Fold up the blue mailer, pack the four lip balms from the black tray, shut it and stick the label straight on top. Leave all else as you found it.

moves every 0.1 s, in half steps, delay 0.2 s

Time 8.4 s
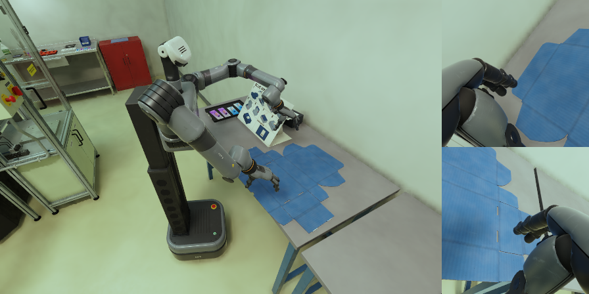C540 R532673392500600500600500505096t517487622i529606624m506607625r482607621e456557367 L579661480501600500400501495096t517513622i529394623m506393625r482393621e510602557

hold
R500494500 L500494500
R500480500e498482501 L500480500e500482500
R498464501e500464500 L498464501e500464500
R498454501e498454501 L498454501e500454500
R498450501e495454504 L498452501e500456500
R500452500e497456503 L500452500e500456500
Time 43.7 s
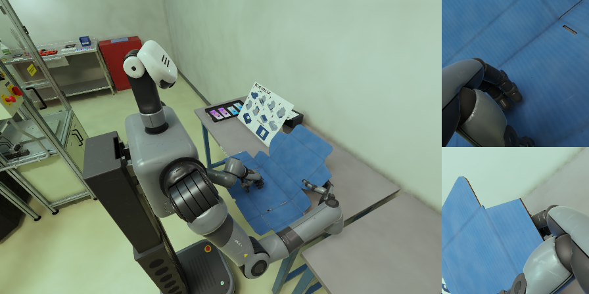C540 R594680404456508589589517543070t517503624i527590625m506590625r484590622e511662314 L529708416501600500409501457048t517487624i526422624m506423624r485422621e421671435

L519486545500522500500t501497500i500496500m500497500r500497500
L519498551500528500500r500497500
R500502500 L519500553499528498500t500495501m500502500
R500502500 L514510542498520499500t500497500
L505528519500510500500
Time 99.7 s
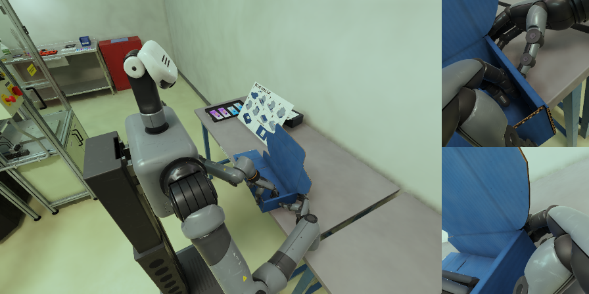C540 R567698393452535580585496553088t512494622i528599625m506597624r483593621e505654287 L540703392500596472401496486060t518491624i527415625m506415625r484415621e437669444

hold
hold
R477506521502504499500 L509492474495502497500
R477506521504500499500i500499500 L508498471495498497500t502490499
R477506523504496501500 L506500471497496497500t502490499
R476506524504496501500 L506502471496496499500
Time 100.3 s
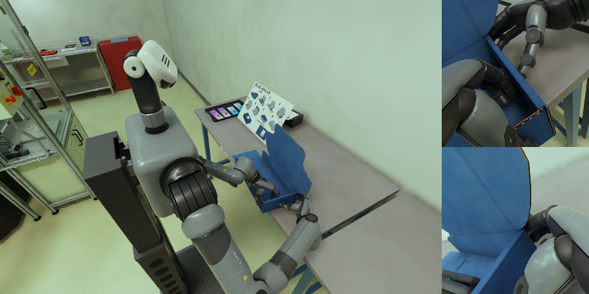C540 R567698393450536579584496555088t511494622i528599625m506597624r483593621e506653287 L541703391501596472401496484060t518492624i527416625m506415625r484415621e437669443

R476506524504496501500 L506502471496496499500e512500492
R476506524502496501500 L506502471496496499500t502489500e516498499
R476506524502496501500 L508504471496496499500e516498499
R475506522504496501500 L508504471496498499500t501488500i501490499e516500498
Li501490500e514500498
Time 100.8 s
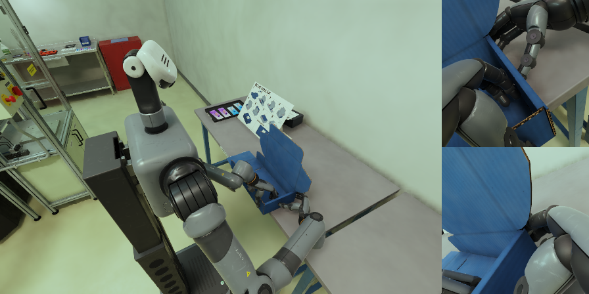C540 R566698394442536574578496563088t511494622i528600624m506598624r483594621e509654290 L540703390504596472404497473060t517492623i527417624m506415625r484415621e436670441

L509504474i501490500
hold
Li501489500
R478508517t506503502 L510504476
R479508514 L508508485t502487501
R482508511 L507514494i501488500
R486508508t506505502i500497501 L505524496498506501500
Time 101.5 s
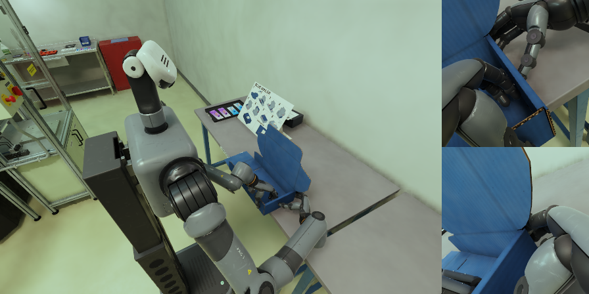C540 R566697394440536572576495565089t510494622i528600624m506598624r483594621e510654292 L540703389506596472405497470060t517492623i527416625m506415625r484415621e437670441

R489506505t506508502i500494501m500497500 L506532498
R496496495t506512502i499491502m500496500 L506530500i501490499
R503482489502506506500t505517502i499487502m500494500r500497501 Lt498490500i501493499
R504472491499508517500 Li500496499
R499468496497510526500t505511502i499489502r500497501e503474468 Lt498493500i500500499
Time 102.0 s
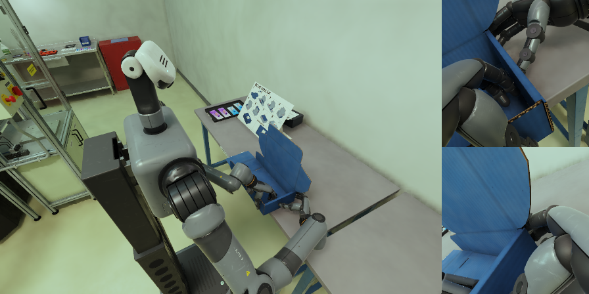C540 R566697392441535573576495564086t512498623i529601624m506599624r483596621e509654291 L539705389506596471404498471060t519489624i528409625m506415625r484415621e435670442

R491468507497510526500t505505501i499492502m500495501r500498500 L505518503t500494500i500502500
R486470516498508521500t506500501i500495501m500496501r500498500 Lt500495500i500504500r500503500
R478480531500506515500t507500500i500497500r500498501 Lt500496500i500505500r500503501
R471490544t508505501i500495500m500495500r500496501 Li499506500r500504501
R471508537t509511501i500493501m500493500 Lt501496501i499506501
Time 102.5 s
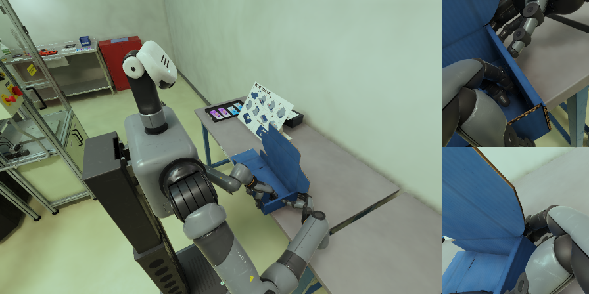C540 R567690391441528576580510559078t509504624i528596625m506599624r483601620e511649285 L540705389508596473404501473060t516488624i528408624m506415625r484413620e435670442

R473526530t510509502i500495501m500494500r500497501 Lt502495501i499507501r500503501
R474538526t509506501r500497501 Li499507501r500503501
R472544525t506504501i500497500m500496500 Lt503496501i500505501m500498500r500500501
R469538523t503502500i500498500m500497500r500499500 L502512487r500498501
R467530524t500502500i500498500 L499510490t501497501i500502500m500497500r500495501
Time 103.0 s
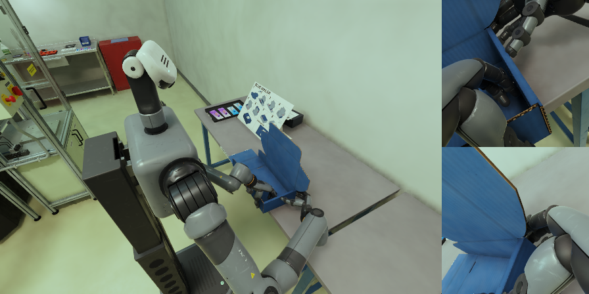C540 R567692394440526575580512559079t514501624i528595625m506598624r483600621e512650288 L540706391508596473405500470062t516492623i527413625m506415625r484417621e435670442

R467528524t498502500i500499500m500498500 L496508493t501499501i500501500m500497500r499493500
R469522523t496503501 L495508495t501500501i500499500r499491500
R475504522t497503501 L496508493t501502500i500498500m500497499r499489500
R476488519t498502501i500500501m500499501 L498508492t501502500i500497500m500497500r499488500
R478478517t499500501i500502501m500501501r500500501 L497508490t500505500i501494500m500496500r499486499
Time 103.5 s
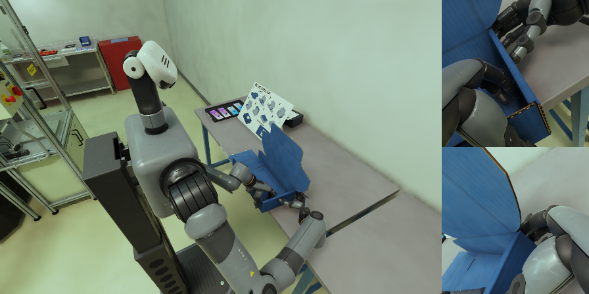C540 R566696394439525576579513560087t519494623i528597624m506599624r483600621e511652290 L539706391507596473404498471066t517494624i527412625m506411625r484415621e434670443

R480472516i500502500r500499500 L497508488r499485499
R483466515t506498501i500502500m500501500r500501500e500482479 L495508489t500506500i501491500m500496500r498483499
R485466515t510498501m500501500 Lt500504499i501490499r499484499
R489476513t513501502 L499512490t500503500i501491499r499485499
Rr500497501
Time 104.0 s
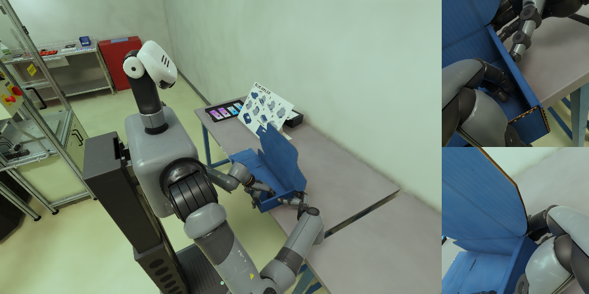C540 R564691395440526576580512559092t507492622i528600625m506600625r482602621e511649286 L537705391507596473405499470077t517501624i528409625m506406625r483407621e432670443

R496498501t500501500 Lt499500500i501495499
Rm500497500r500495501 Lt499495501i500499500m500501500r500503500
Rt497500500i500499500r501494501 L505510496t499487502i500505501m500503500r501508500
R498500501500502500500t499498500i500501500m500498501r500495502 L504506499t500479501i499510501m500505500r501508500
R498498501500506500500t499499500i500501500m500498501 L499500502t500480501i499510501m500505500
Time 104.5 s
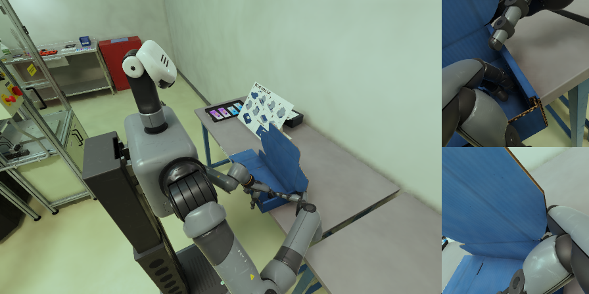C540 R563688397442526577581512557093t518493624i529601625m506603624r482604620e511648285 L536705390506596473404498471084t517504624i528403625m506404625r483400621e432670443

R496496501500510500500t500498500i500502500m500500501r500498502 L494494508t500488500r500505501
R496496501500512500500r500498501 L494488514t500497499i500503499m500504499r501506500
R498496501500508500500m500501500 L495488512t499504499i500499499m500502500
R498498501501504502500r500499500 Lt499522498i501490499m500493500r499494500
Rm500501499r500502499 Lt499523498i501490499
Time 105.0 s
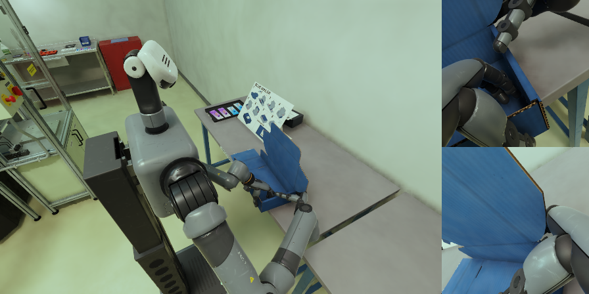C540 R563688397447526581585512552095t517491623i529602625m506602625r482602622e510647282 L536704392505596471404497473055t518484625i527415626m506411625r484410621e432669444

Lt500514499
R500500500 Lt500502500
hold
R504498499 L498498499t500498500
R508498498499500498500 L496498499500498500500
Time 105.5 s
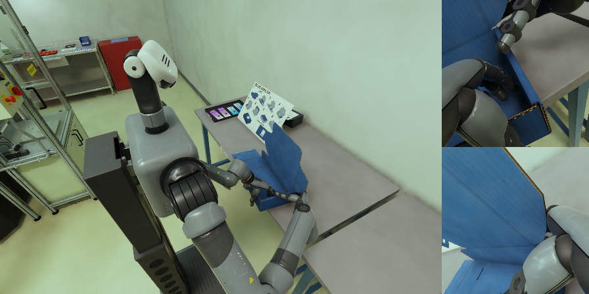C540 R563687397448525582586513550096t517490623i529601625m506603624r482603621e509647282 L536703393505596471404497473083t517504624i528404625m506404625r483404621e432669445

R506498498
hold
hold
hold
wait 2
R498498499 L497500497
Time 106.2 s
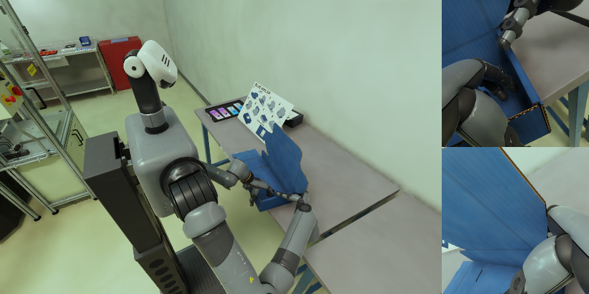C540 R564687396448526582586512550096t517490623i529601625m506603624r482603621e509647282 L535703393505596471404497472082t517503623i528404625m506404625r483404621e431669444

hold
hold
hold
R510498470500510500500t500499500i500503499m500502500r500502500 L496490509t500503500i500496500m500497500r500497500
R522496440500516500500 L493476521t500502500i500497500
R527496418500510500500 L491452526t500503500i500497500m500497500r500497500
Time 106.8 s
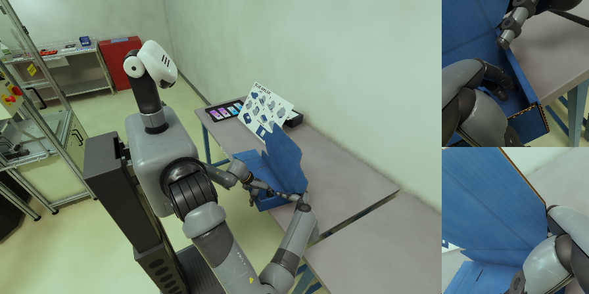C540 R564687396448526582586512550096t517490623i529601625m506603624r482603621e509647282 L535703392505596471404497472082t517503623i528404625m506404625r483404621e431670444

R524498410499502498500 L489430528m500498500r500498500
R506498432494490493500 L492418531
R486494465488478487500 L494418539m500500499
R476490480484474482500e513470482 L495444564500502500500i500501500m500501500e498486538
R474490480484472480500e513466482 L494476587499504502500t500498500r500501500
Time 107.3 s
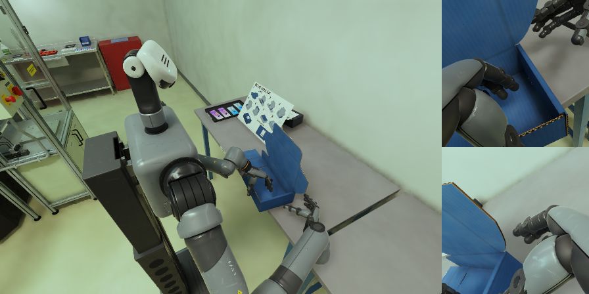C540 R569686376453529584588511546096t517489623i529603624m506605624r482605621e502644274 L533688399505596471404497472090t517506623i528400625m506400625r483400621e430668448

R472490481484472482500 L494488597499506502500t500499500i500501500
R470490482484472482500 L494490597498506501500t500499500i500501500r500502500
R471490479484472482500 L496490597498504501500m500501500
R474490480484474482500 L496490597498504501500t500498500i500502500m500502500r500502500
R475490484486474481500 L496492597500504500500t500495501i500503501m500501500
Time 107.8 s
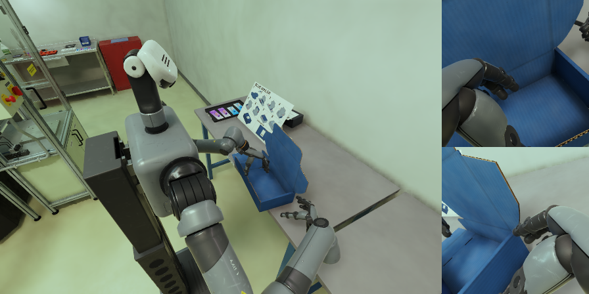C540 R561684370441550564575505566096t517489623i529603624m506605624r482605621e505635269 L531680422503595470403496476087t517505623i528402625m506401625r483401621e425663460

R478492490488472479500t500499500 L495498599501504502500t500498500i500502500m500502500r500502500
R489494497490472478500 L492508598499502502500t500496501i500502500r500504500
R499496504492474477500i500502499 L492516596499500504500t500485501i499508501m500505500r501506500
R502496508493474475500 L491520594499500504500t500497500i500503500r500504500
R502496506493474475500m500501500r500501500 L492518588i500503500m500505500r500503500
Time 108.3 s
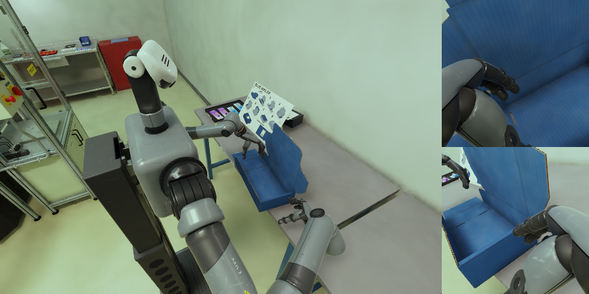C540 R555683366440569541557501582096t517489622i529603624m506605624r482605621e508629267 L530679449501595468402494480081t517501624i528405625m506403625r483404621e419656470

R500496506493474477500 L494512554501500502500t500504499r500502500
R500494506495474476500i500503499m500500501r500499500 L497504518t500491500i500504500m500503500
R502494506495474474500t500499500i500504499m500501500r500501500 Lt500501499i500500499m500501500
R499498504493474475500t501500500m500499500r500499500 Lt500495500i500503500m500503500
R500496506493474475500t500499500i500504499m500501500r500501500 Lt500504500i500498500m500501500
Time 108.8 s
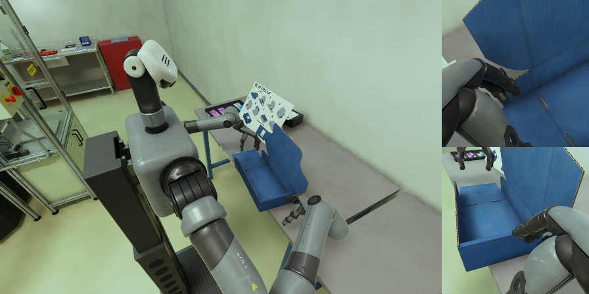C540 R556682367450584522534496594096t517488622i529601625m506606625r482606621e513628270 L528683466498595468402491480069t517495624i527410625m506409625r484410621e416652475

R500496508493474475500r500501500 Lt500502500i500499500m500499500
R500496508495474474500 Lm500499500
R498496509495474476500
R494498523495476476500
R488500545498476478500
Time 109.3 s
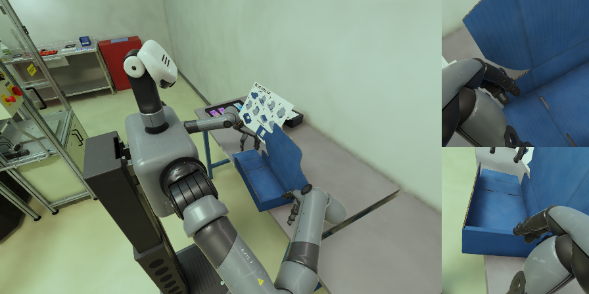C540 R557682368469595505509497600096t517487622i529604624m506607625r482607621e517627272 L528683466498595468402491480069t517496624i527410625m506410625r484410621e416652475

R483500573499478482500
R479500593501480483500
R475502603503480482500 L501500502
R475504603503480482500
R479510602504484486500
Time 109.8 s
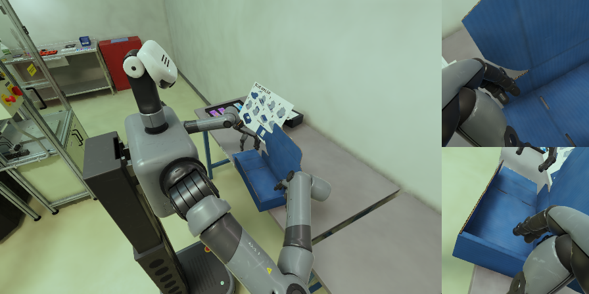C540 R554682383487599498486500599096t517487622i529604624m506607625r482607621e524632282 L528682466498595468402492480069t517496624i527410625m506410625r484410621e416652475

R486518596504488491500
R492540573502492493500
R497562547503494495500
R502584520
R504594501
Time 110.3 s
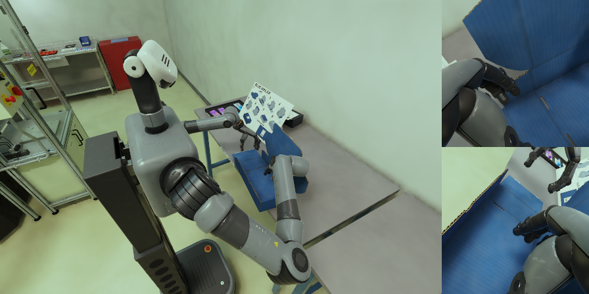C540 R550687409499600499472501596096t517487622i529604624m506607625r482607621e531640302 L528682466498595468402492480069t517496624i527410625m506410625r484410621e416652475

R504572493
R503544495
R499532498
R500526500
R499518498
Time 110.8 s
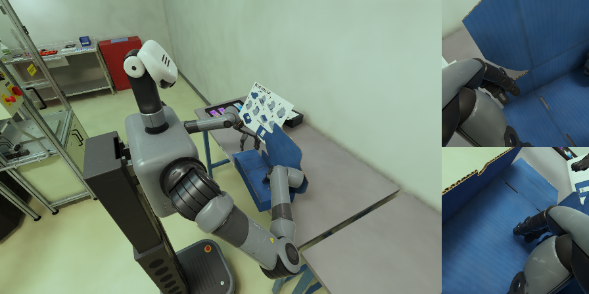C540 R550706411500600500471500596096t517487622i529604624m506607625r482607621e528647307 L528682466498595468402492480069t517496624i527410625m506410625r484410621e416652475

hold
R501516498
hold
Rm500502501
hold
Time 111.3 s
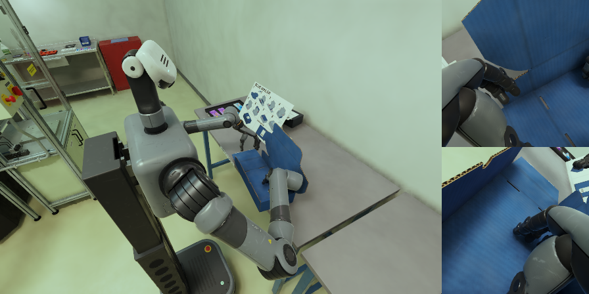C540 R550708412500600503471497596096t517487622i529604624m506606624r482607621e527647307 L528682466498595468402492480069t517496624i527410625m506410625r484410621e416652475

L505502503
hold
hold
L503502503
Rm500503501
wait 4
Rm500504500
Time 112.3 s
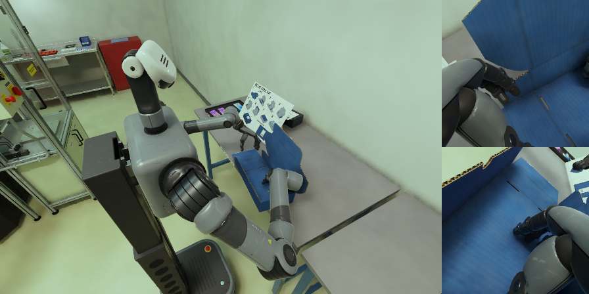C540 R550708412500600503471497596096t517487622i529604624m506606625r482607621e527647307 L528682466499595468402492480069t517496624i527410625m506410625r484410621e417652475

hold
Rt501501500
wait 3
Rt500501500
hold
Rt500502500m500504500
hold
Rt500502500
Rt500503500
Rt500503501
hold
Rm500504501
hold
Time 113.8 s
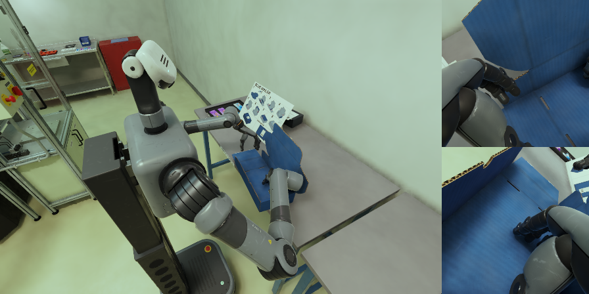C540 R550708411500600503471497596096t517490622i529604624m506607624r482607621e527647307 L528682466498595468402492480069t517496624i527410625m506410625r484410621e417652475

hold
Rm500504500
hold
Rt500502500
hold
hold
hold
R500516500
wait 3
Rm500504499
hold
Rt501502501
Rm500503500
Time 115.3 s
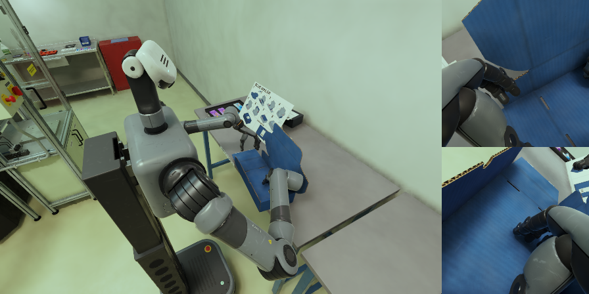C540 R550708411500600503471497596096t517491622i529604624m506607624r482607621e527647307 L528682466498595468402492480069t517496624i527410625m506410625r484410621e417652475

hold
hold
hold
hold
hold
Rt500501500m500502501
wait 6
Rm500502501
hold
hold
hold
hold
hold
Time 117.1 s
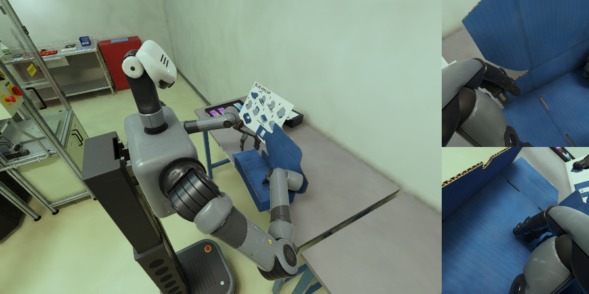C540 R550708412500600503471497596096t517491622i529604624m506607625r482607621e527647307 L528682466498595468402492480069t517496624i527410625m506410625r484410621e417652475

Rm500502500
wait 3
R499516498494496500500 L494502500500496500500
R498518499494492500500 L486502496500492500500
R495518497494492502500 L484502494500492500500
R491520496494490502500 L482500495500492500500
R491520496494488502500m500500501 L479502493500492500500
R493518496494488502500t498502500 L481502491499492502500
